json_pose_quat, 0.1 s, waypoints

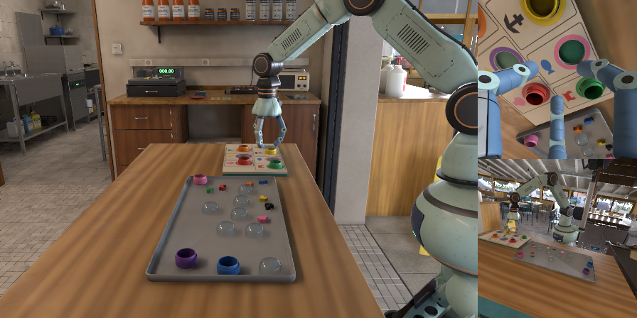R 536 -146 81, 1 0 -100, -77 63 -1, 51, tips 0 -33 147, 29 17 147, -29 16 147. Base. Camera 177 991 389, 36 -89 -30, -93 -37 -1
{"arm": {"position": [0.536, -0.146, 0.081], "rotation": [0.004, -0.429, 0.903, -0.002], "gripper": 0.051, "thumb": [0.000, -0.033, 0.147], "index": [0.029, 0.017, 0.147], "middle": [-0.029, 0.016, 0.147]}, "base": [0.000, 0.000, 0.000]}

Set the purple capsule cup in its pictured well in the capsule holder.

{"arm": {"position": [0.525, -0.059, 0.080], "rotation": [0.005, -0.426, 0.905, 0.005], "gripper": 0.052}}
